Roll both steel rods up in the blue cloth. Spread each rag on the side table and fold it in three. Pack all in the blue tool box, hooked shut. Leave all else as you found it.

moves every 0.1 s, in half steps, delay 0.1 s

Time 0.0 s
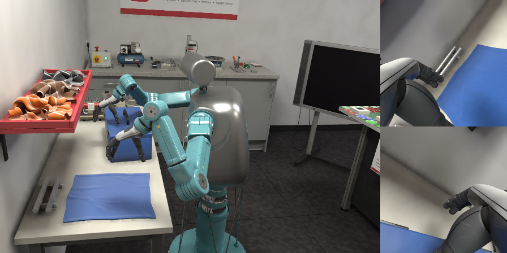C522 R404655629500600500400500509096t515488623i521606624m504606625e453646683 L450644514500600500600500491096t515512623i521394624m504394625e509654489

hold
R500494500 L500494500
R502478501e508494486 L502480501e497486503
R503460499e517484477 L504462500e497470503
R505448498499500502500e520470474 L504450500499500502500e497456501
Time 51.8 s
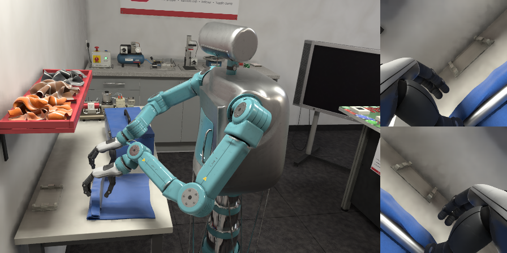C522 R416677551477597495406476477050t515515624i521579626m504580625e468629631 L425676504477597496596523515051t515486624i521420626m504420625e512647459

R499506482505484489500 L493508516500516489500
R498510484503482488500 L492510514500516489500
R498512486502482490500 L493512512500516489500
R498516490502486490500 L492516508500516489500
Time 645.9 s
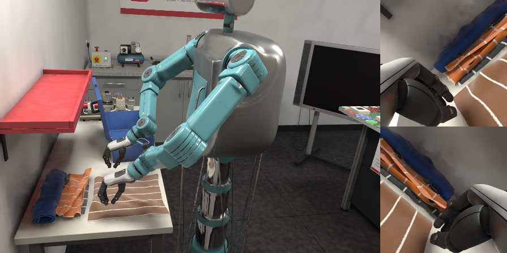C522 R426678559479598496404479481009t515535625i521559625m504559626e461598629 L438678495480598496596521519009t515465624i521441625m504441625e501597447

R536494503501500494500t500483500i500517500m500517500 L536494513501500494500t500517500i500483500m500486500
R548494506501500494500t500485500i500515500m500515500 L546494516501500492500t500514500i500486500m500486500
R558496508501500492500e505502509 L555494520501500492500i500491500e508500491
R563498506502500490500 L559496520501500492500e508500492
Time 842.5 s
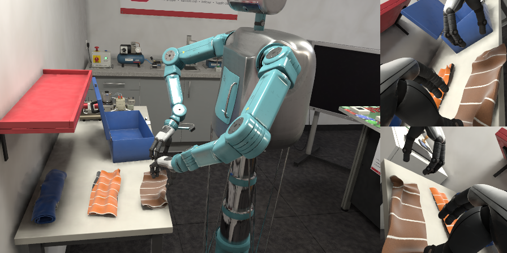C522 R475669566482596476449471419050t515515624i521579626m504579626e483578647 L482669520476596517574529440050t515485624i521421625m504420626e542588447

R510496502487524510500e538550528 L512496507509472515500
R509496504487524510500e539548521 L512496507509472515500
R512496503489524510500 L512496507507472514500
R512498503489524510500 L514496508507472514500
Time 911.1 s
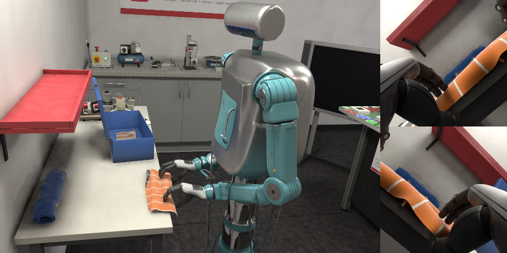C522 R484695565431571483431429483037t516528624i521581625m504580626e563642634 L492696522430571490570571510039t515473624i521419626m504419626e582644478

Rt500503500 L498498499t500497500
R498496499 L496496500t500497500
R496496498t500502500 L496496500t500497500
R496496498t500502500 L496496498t500497500
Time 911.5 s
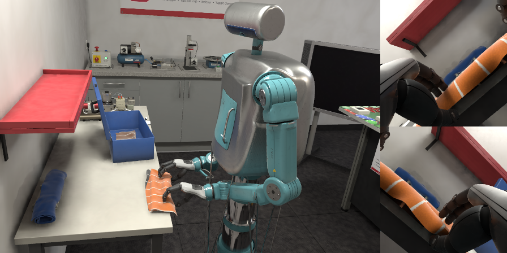C522 R483695565431571483431429483034t515531624i521581625m504580626e562642634 L492695522430571490570571510036t515469625i521419626m504419626e582644477

R496494498t500503500 L496496498t500497500
R497494501 L496494500t500497500
R497494501t500503500 L497494501t500497500
R496494500t500503500 L497494501t499497500
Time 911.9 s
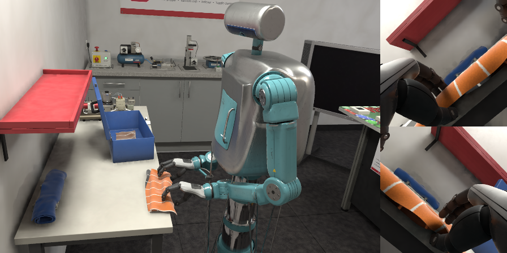C522 R483694565431571483431429483032t515534624i521581625m504580626e562642634 L491694521430571490570571510033t516466625i521419626m504419626e582644477

R496494498 L498494499t499497500
Rt500503500 Lt500496500
Rt500503500 Lt500496500
Lt500496500
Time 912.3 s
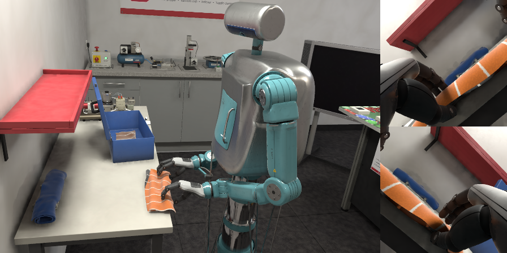C522 R482693565431571483431429483028t516537624i521581625m504580626e563642634 L490693521430571490570571510029t515463625i521419626m504419626e582644477

Rt500503500 Lt500496500
Rt499503500 Lt500494500
Rt499503500 Lt500494500
Rt500505500
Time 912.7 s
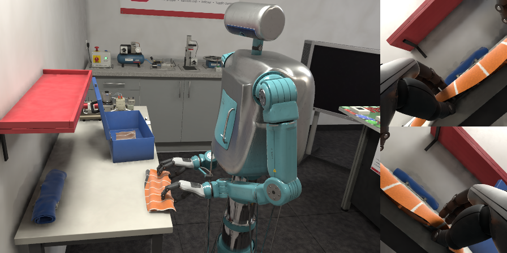C522 R482692565431571483431429483025t515540625i521581625m504580626e563642634 L490693521430571490570571510025t515458625i521419626m504419626e582644477

Rt500505500 L500498500t500497499
Lt500495498i500505499m500504499
Rt500503500 Lt500498500i500502500m500502500
Rt500500499i500498500m500499499 Li500505500m500505500
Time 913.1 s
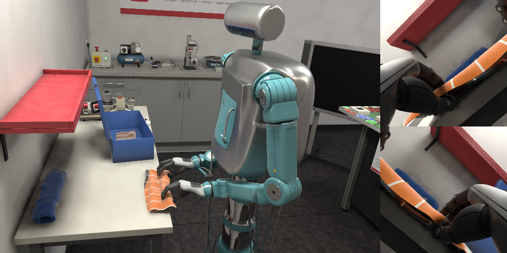C522 R482692565431571483431429483020t515545625i521581625m504580626e563642634 L490693521430571490570571510019t515453624i521419626m504419625e582644477

Rt500505498i500494500m500495499 Li500505500m500505500
R499498502t500501500i500496500m500495500 Lm500505500
Ri500495500 Li500506500m500505500
Ri500495500m500496500 Li500505500m500505500
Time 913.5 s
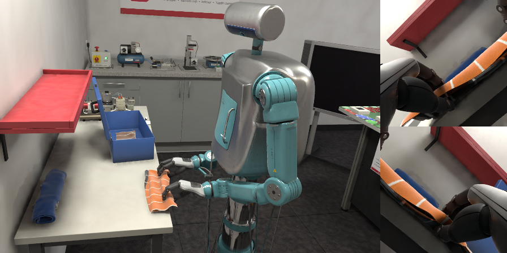C522 R482692565431571483431429483013t515548624i521576625m504576625e563642634 L490693521430571490570571510014t515454625i521425625m504425625e582644477

Rm500495500 Li500505500m500505500
Ri500496500m500495500 Li500506500m500505500
Ri500496500m500495500 Li500506500m500505500
Ri500496500m500495500 Li500507500m500506500
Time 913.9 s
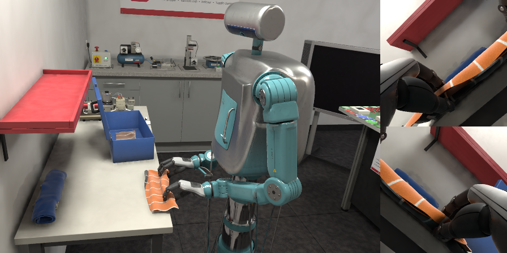C522 R482692565431571483431429483010t515547625i521572625m504571625e563642634 L490693521430571490570571510011t515455625i521428626m504430626e582644477

Ri500496500m500495500 Li500508499m500506499
Ri500496500m500495500 Li500509499m500506499
Ri500496500m500495500 Li500504499m500506499
Ri500495500m500495500 Lm500506500
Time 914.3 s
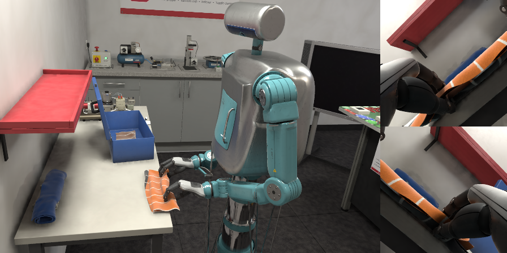C522 R482692565431571483431429483005t515546625i521567625m504566625e563642634 L490693521430570490570571510009t515457626i521433626m504435626e582644477

Ri500495500m500494500
Ri500494500m500494499 Lt500493498i500504499m500501499
Ri500494500m500493499 Lt500489497i500507499m500503499
Ri500493499m500493499 Lt501485495i500509498m500504498
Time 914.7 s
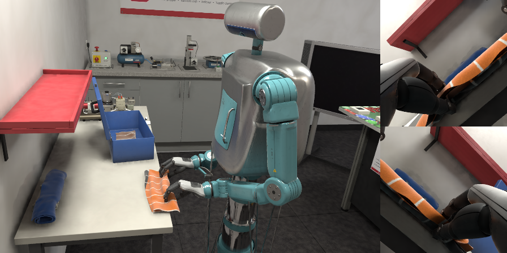C522 R482692565431571483431429483004t515544625i521564626m504562626e563642634 L490693521430570490570571510009t515459626i521433626m504436626e582644477

Ri500492499m500498499 Lt501484495i500510498
hold
Rt501510497i500495498m500496498
Rt501514496i499493497m500494498
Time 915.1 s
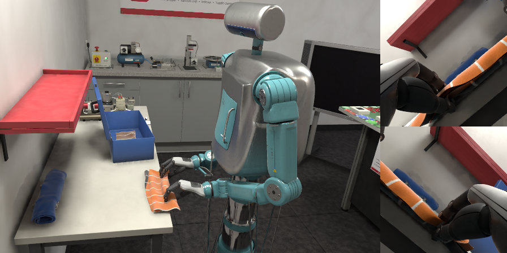C522 R482692565431570483432429483003t515542626i522561626m504561626e563642634 L490692522430570490570571510007t515457626i522434626m504436626e582644477

Rt501517495i499491497m500493498 Li499509497
Ri499490497
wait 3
Rt502521492i499486495m501491496 Lt502479492i499513496m501507497
Rt503524490i499484494m501490495 Lt502476491i499515496m501508497
Rt503524490m501490496 Lt502476490
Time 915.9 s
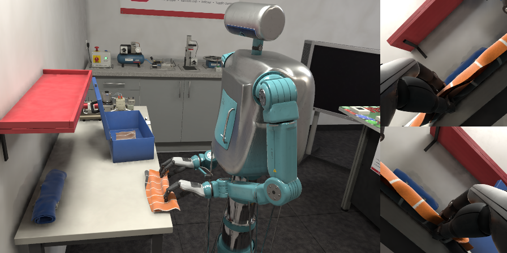C522 R482692565431570483432429483002t515544625i521561626m504561626e563642634 L490693522430570490570571510006t515456626i521434626m504436626e582644477

Rm500490496
R500498500 L500498500i500515495
R500492500 L500492500
R499488502 L498486499
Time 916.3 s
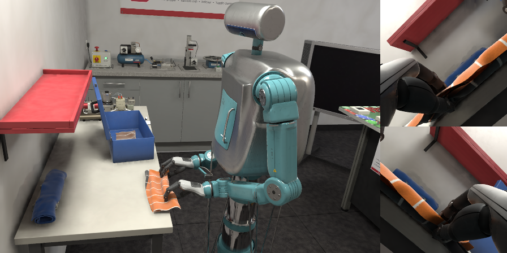C522 R482692565431570482432429483002t515544625i521561626m504560626e563642634 L490692522430570490570571510005t515455625i521434626m504436625e582644477

R497484501 L496484498
R496480500 L496482498
R496480500 L496482498
R496484498 L496484498
